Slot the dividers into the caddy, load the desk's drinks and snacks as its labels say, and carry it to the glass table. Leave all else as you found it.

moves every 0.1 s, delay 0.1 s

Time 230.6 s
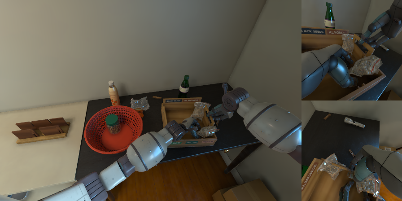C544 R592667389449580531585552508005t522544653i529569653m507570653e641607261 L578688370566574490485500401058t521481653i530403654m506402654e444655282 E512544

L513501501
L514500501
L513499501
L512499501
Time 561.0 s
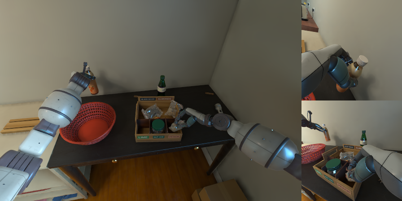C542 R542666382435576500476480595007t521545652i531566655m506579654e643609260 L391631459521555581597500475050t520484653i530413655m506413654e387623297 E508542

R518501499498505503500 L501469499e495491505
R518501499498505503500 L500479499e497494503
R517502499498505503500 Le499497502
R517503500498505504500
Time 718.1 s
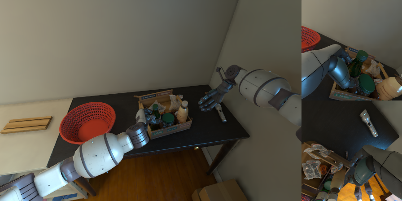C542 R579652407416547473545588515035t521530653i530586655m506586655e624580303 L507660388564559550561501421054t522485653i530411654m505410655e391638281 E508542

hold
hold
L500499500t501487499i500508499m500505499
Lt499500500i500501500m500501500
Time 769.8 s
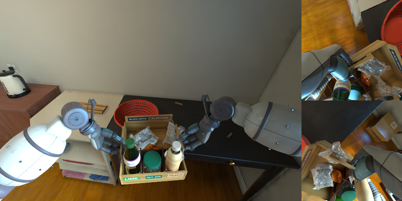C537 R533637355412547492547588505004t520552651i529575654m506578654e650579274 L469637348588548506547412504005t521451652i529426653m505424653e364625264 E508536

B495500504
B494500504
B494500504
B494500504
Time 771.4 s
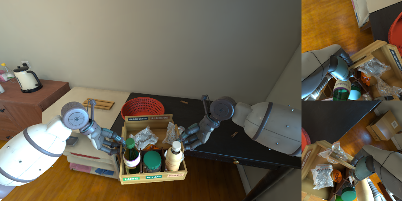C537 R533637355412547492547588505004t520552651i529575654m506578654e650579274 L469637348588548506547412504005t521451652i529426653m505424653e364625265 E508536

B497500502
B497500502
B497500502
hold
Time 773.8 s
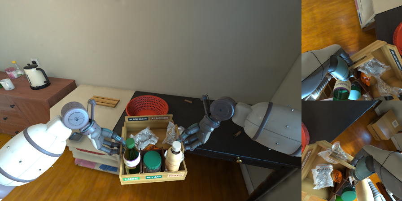C537 R533637355412547492547588505004t520552651i529575654m505578654e650579274 L469637348588548506548412504005t521451652i529426653m505424653e364625264 E508536

B495500504
B494500504
B494500504
B495500503
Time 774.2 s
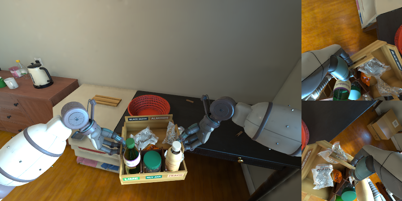C537 R533637355412547492547588505004t520552651i529575654m505578654e650579274 L469637348588548506547412504005t521451652i529426653m505424653e364625264 E508536

B496500503
B496500503
B496500503
B497500502
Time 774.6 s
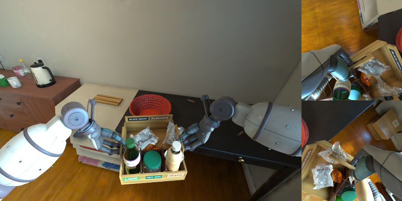C537 R533637355412547492547588505004t520552651i529575654m505578654e650579274 L469637348588548506548412504005t521451652i529426653m505424653e364625265 E508536

B498500501
B498500501
hold
B500500501
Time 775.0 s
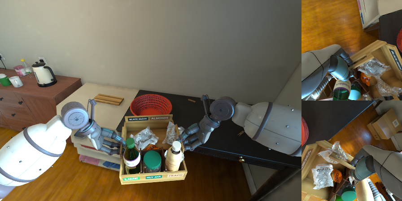C537 R533637355412547492547588505004t520552651i529575654m505578654e650579274 L469637348588548506548412504005t521451652i529426653m505424653e364625265 E508536

Li500522490m501513494 B501500504
B502501509
B503501513
B503501514
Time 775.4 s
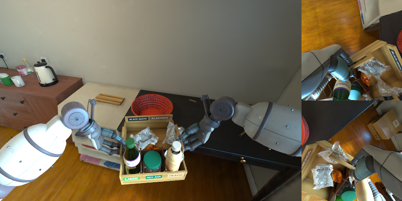C536 R533637355412547492547588505004t520552651i529575654m505578654e649579275 L469637348588548506548412504005t520451652i528426653m504424653e363626265 E508536

B502501512
B501501507
hold
hold
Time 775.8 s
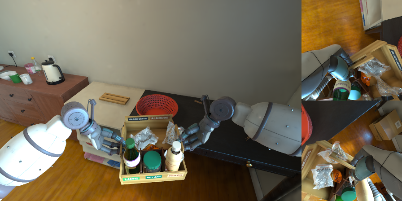C537 R533637355412547492547588505004t520552651i529575654m505578654e650579274 L469637348588548506547412504005t520451652i528426653m504424653e364625265 E508536

B500500501
B501500502
B501500503
B501500503
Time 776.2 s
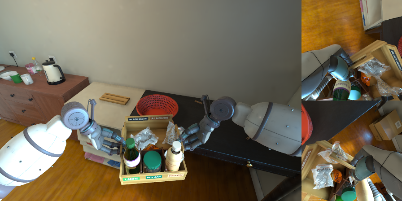C536 R533637355412547492547588505004t520552651i529575654m505578654e650579275 L469637348588548506548412504005t520451652i528426653m504424653e364625265 E508536

B501500504
B501500504
B501500505
B501501505
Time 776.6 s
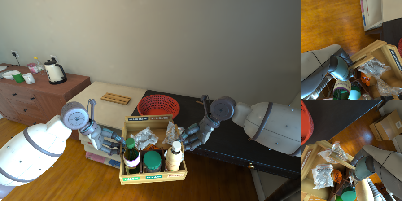C536 R533637355412547492547588505004t520552651i529575654m505578654e650579275 L469637348588548506548412504005t520451652i528426653m504424653e364625265 E508536

B501501506
B501501506
B501500507
B502500507
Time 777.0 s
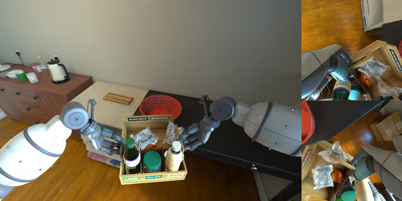C537 R533637355412547492547588505004t520552651i529575654m505578654e650579275 L469637348588548506547412504005t520451652i528426653m504424653e364625265 E508536

B502500508
B502501508
B502501509
B502501509
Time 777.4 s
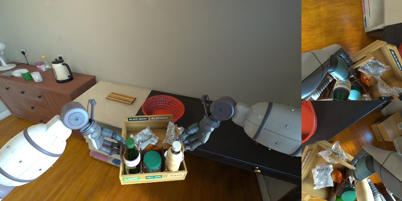C537 R533637355412547492547588505004t520552651i529575654m505578654e649579275 L469637348588548506548412504005t520451652i528426653m504424653e363625265 E508536

B502501509
B502501509
B502500509
B502500509
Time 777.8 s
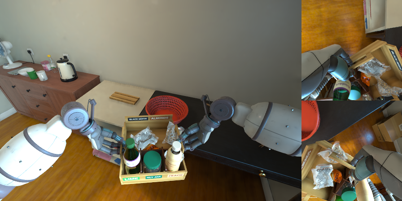C536 R533637355412547492547588505004t520552651i529575654m505578654e650579275 L469637348588548506548412504005t520451652i528426653m504424653e364625265 E508536

B502501509
B502501510
B502501510
B502501509
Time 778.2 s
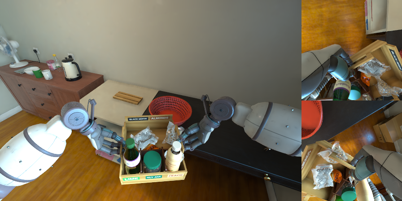C537 R533637355412547492547588505004t520552651i529575654m505578654e650579275 L469637348588548506548412504005t520451652i528426653m504424653e364625264 E508536

B502501509
B502500509
B502500509
B502501509
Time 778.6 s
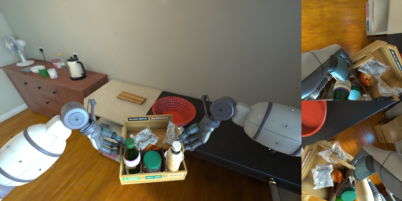C537 R533637355412547492547588505004t520552651i529575654m505578654e650579275 L469637348588548506547412504005t520451652i528426653m504424653e364625265 E508536

Lt503477491 B502501509
B501501508
B501501507
B502501507
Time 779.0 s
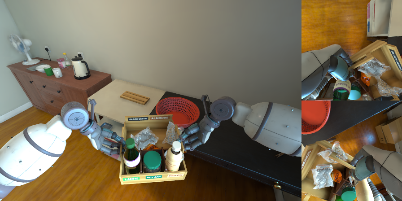C537 R533637355412547492547588505004t520552651i529575654m505578654e650579275 L469637348588548506547412504005t520451652i528426653m504424653e364625264 E508536

B502500507
B501500507
B501500506
B501501506
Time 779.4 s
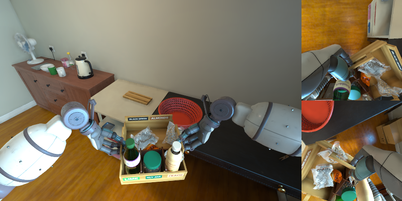C537 R533637355412547492547588505004t520552651i529575654m505578654e650579274 L469637348588548506548412504005t520451652i528426653m504424653e364625264 E508536

B501501505
B501500504
B501500504
B501500503
